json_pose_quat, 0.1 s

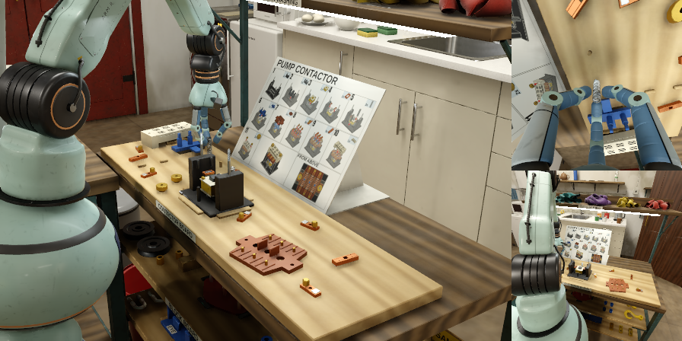R 424 256 85, 0 0 -100, -75 66 0, 19, tips 0 -18 146, 15 9 147, -15 9 147. Base. Camera -238 -1069 589, 48 79 -37, 86 -52 0
{"arm": {"position": [0.424, 0.256, 0.085], "rotation": [0.002, -0.413, 0.911, 0.000], "gripper": 0.019, "thumb": [0.000, -0.018, 0.146], "index": [0.015, 0.009, 0.147], "middle": [-0.015, 0.009, 0.147]}, "base": [0.000, 0.000, 0.000]}

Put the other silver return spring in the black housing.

{"arm": {"gripper": 0.011, "thumb": [0.000, -0.014, 0.146], "index": [0.011, 0.006, 0.147], "middle": [-0.011, 0.006, 0.147]}}
